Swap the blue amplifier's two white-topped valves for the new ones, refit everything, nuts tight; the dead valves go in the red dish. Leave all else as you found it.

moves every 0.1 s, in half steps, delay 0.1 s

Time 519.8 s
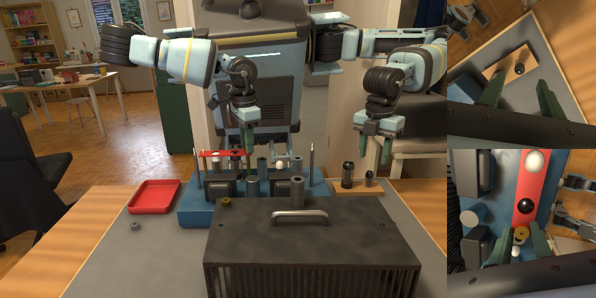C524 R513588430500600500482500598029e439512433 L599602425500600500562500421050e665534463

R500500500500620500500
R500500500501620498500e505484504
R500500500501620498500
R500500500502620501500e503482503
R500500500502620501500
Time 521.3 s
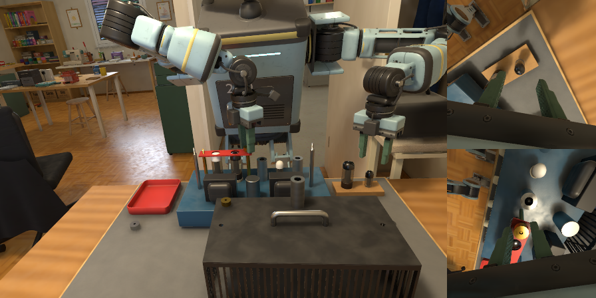C524 R513588430500600500545500411029e443500435 L599601426500600500562500421050e665534463

R500500500500450500471
R500500500500400500500e493518496
R500502500500382500500
R500502500500378500500e493516496
R500502500500378500500
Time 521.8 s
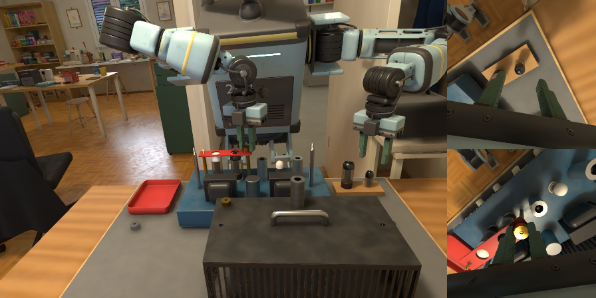C524 R513588430500600500591500459020e441504434 L599601425500600500562500421050e665534463

R500502500500378500500
R500502500498380499500e497516497
R500502500498378499500
R500502500500378500500
R500502500500378500500e499514498
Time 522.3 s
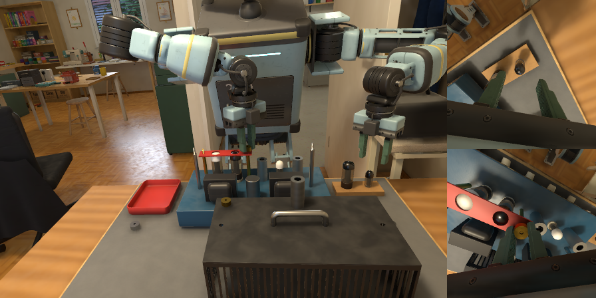C524 R513588430500600500576500565020e440508433 L599601426500600500562500421050e665534463

R500502500500378500500
R500502500500380500500
R500502500500378500500e494510498
R500502500500378500500
R500502500498380499500
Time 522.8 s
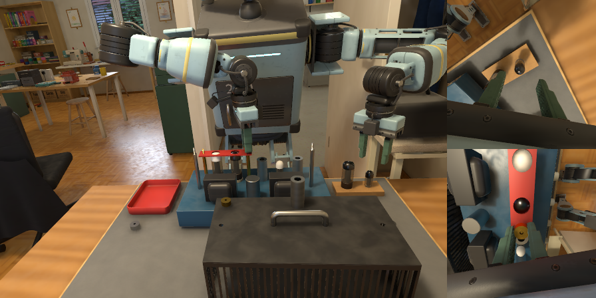C524 R513588430500600500475500597020e439512433 L599601425500600500562500421050e665534463

R500502500498384499500e496510499
R500502500500384500500
R500502500500384500500
R500502500500384500500e496510499
R500502500500386500500
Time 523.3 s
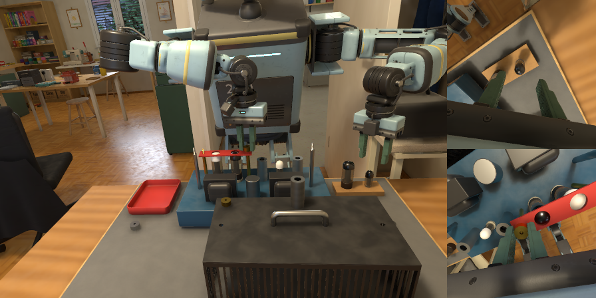C524 R513588430500600500403500523020e438515432 L599601426500600500562500421050e665534463

R500502500500384500500e498504499
R500502500500384500500
R500502500500384500500
R500502500500384500500e496510499
R500502500500410500500
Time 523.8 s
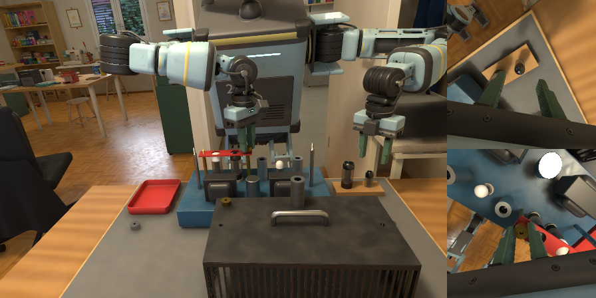C524 R513588430500600500433500426020e437517432 L599601425500600500562500421050e665534463

R500502500501456498500
hold
R500502500500498500500
hold
hold
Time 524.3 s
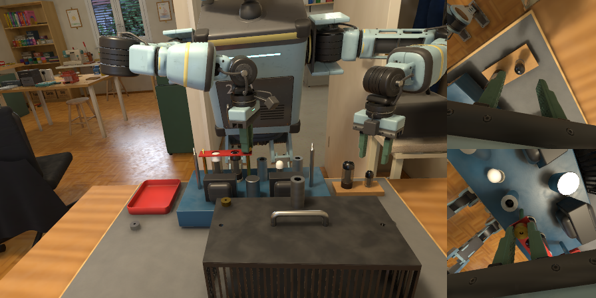C524 R513588430500600500458500409020e437518432 L599601425500600500562500421050e665534463

R500502500500510500510
R500502500500526500509
R500500500500562500500e504490501
R500500500500598500500
R500500500500616500500e504488501
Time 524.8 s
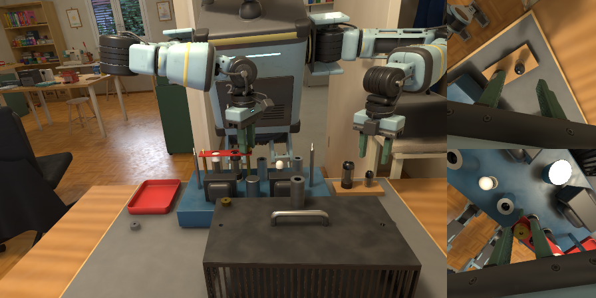C524 R513588430500600500431500427029e437517432 L599601425500600500562500421050e665534463

R500502500500620500500
R500498500500620500500
R500498500500620500500e499486502
R500500500500620500500
R500500500500618500500
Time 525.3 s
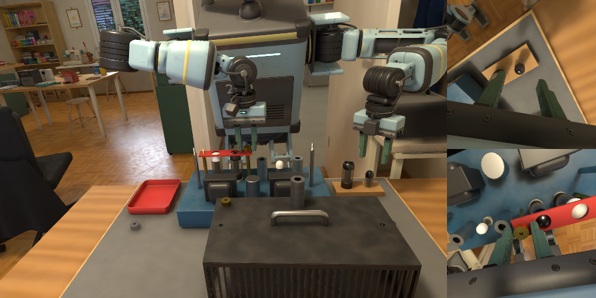C524 R513588430500600500404500528029e438515433 L599601425500600500562500421050e665534463

R500500500500620500500e504488501
R500500500500620500500
R500500500500618500500e504490501
R500500500502620499500e506488502
R500500500501620498500
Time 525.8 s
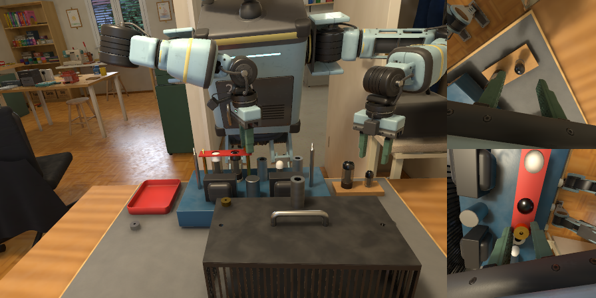C524 R513588430500600500482500598029e439512433 L599601425500600500562500421050e665534463

R500500500500618500500
R500500500500620500500e506488502
R500500500502620501500
R500500500502620501500e503482503
R500500500500618500500
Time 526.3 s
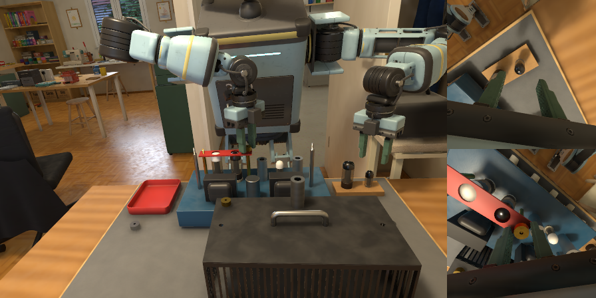C524 R513588430500600500580500560029e440509433 L599601426500600500562500421050e665534463

R500498500500620500500e507480504
R500500500501620498500
R501500498500620500500e505484504
R500500500500620500500
R500500500500618500500e511478505
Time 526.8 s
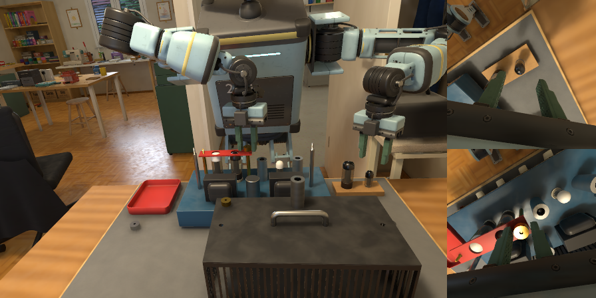C524 R513588429500600500590500456029e441504434 L599602425500600500562500421050e665534463

R500498500500610500500
R500500500500572500500
hold
hold
hold
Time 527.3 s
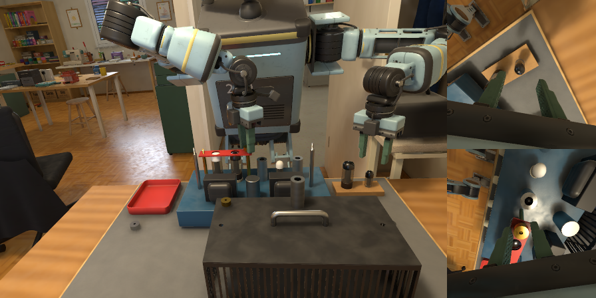C524 R513588430500600500545500411029e443501435 L599601425500600500562500421050e665534463

R500500500500450500471
R500500500500400500500e495514496
R500500500500380500500
R500500500500378500500
R500500500500378500500e495516496
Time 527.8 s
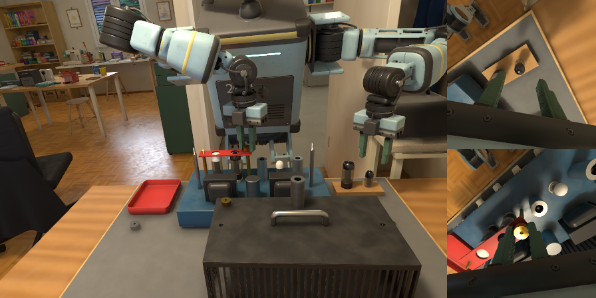C524 R513588430500600500592500460022e442503434 L599601425500600500562500421050e665534463

R500500500500378500500
R500500500500380500500
R500500500500380500500e497516497
R500500500500378500500
R500500500500378500500e494510498
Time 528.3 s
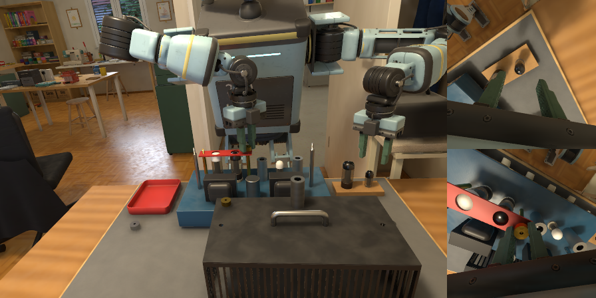C524 R513588430500600500576500564022e440508433 L599601425500600500562500421050e665534463

R500500500500378500500
R500500500500378500500
R500500500500378500500e494512498
R500500500500378500500
R500500500500382500500e496508499
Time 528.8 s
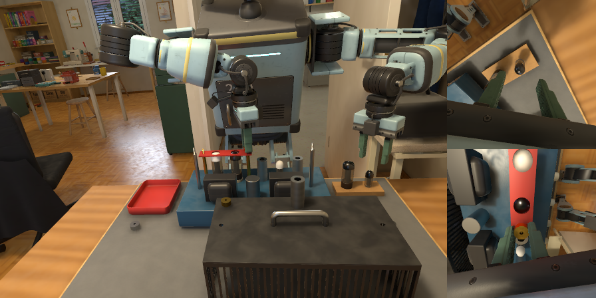C524 R513588430500600500475500597022e439512433 L599601425500600500562500421050e665534463

R500500500500384500500
R500500500500384500500e496510499
R500500500500384500500
R500500500500384500500e498506499
R500500500501384498500
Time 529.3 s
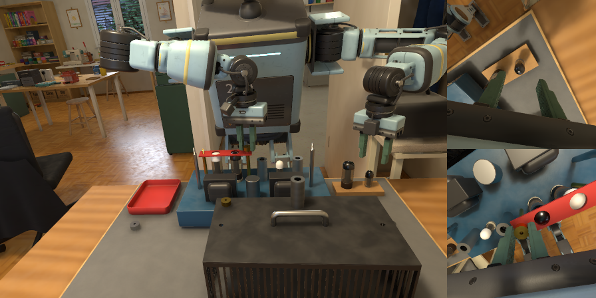C524 R513588430500600500403500524022e438515432 L599601425500600500562500421050e665534463

R500500500500384500500e498506499
R500500500500384500500
R500500500501384498500e496504501
R500500500500384500500
R500500500500410500500
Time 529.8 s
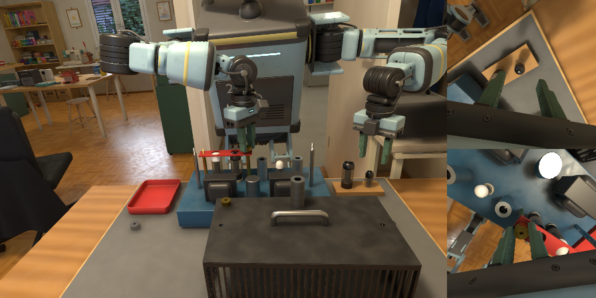C524 R513587430500600500432500426022e437517432 L599601425500600500562500421050e665534463

R500500500501454498500
hold
hold
R500500500500510500510
R500500500500524500508
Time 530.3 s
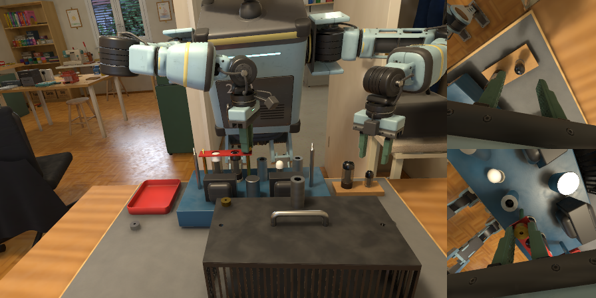C524 R513587430500600500457500410022e437518432 L599601425500600500562500421050e665534463

R500500500500562500500e502492501
R500500500500598500500
R500500500500614500500e502492501
R500502500500618500500
R500500500500620500500e504486501
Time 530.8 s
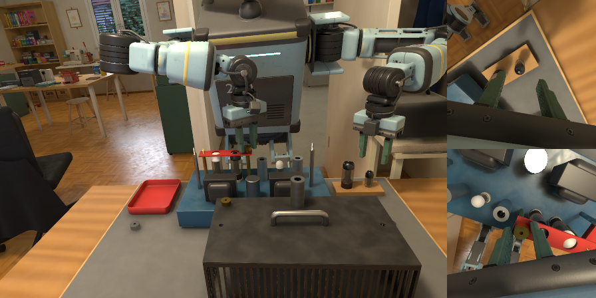C524 R513588430500600500407500463030e437516432 L599601426500600500562500421050e665534463

R500500500500620500500
R500500500500620500500
R500500500501620498500e504494501
R500500500500620500500
R500500500500620500500e504488501
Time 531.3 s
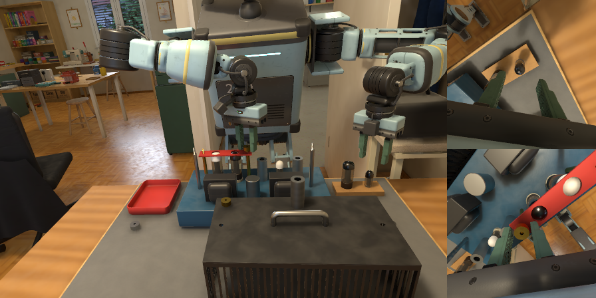C524 R513588429500600499425500566030e438514433 L599601425500600500562500421050e665534463

R500500500500620500500
R500498500500618500500e506484502
R500500500502620499500
R500500500501618498500e504488501
R500500500500618500500
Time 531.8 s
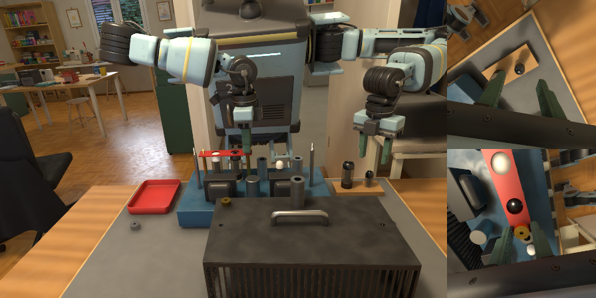C524 R513588430500600500526500597030e439511433 L599601425500600500562500421050e665534463

R500498500500620500500e510484503
R500500500502620501500
R500500500502620501500e505480504
R500500500500620500500
R500500500500620500500
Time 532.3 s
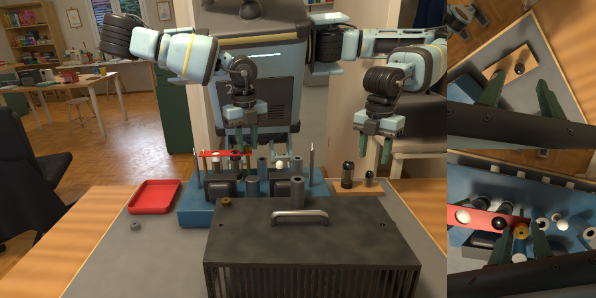C524 R513588430500600500598500520030e440507434 L599601425500600500562500421050e665534463

R500500500501620498500e507484504
R500500500500620500500
R500500500500620500500
R500500500500610500500e509482505
R500498500500570500500
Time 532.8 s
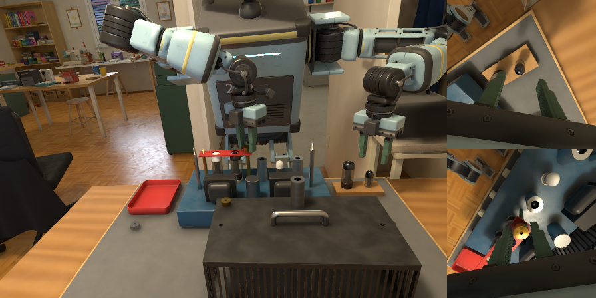C524 R513588430500600500563500422030e442503434 L599601426500600500562500421050e665534463

R500500500500526500500
hold
hold
R500500500500450500470
R500500500500400500500e493516496
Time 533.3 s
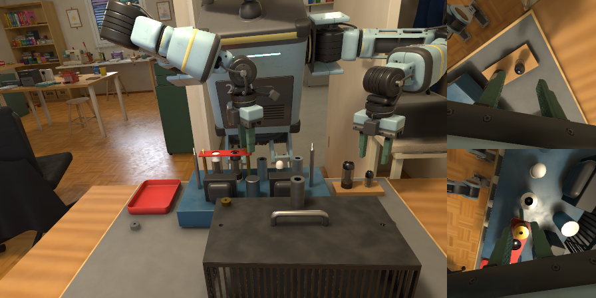C524 R513588430500600500548500412029e443501435 L599601425500600500562500421050e665534463

R500500500500380500500
R500500500500378500500
R500500500500378500500e490514497
R500500500498380499500
R500500500498378499500
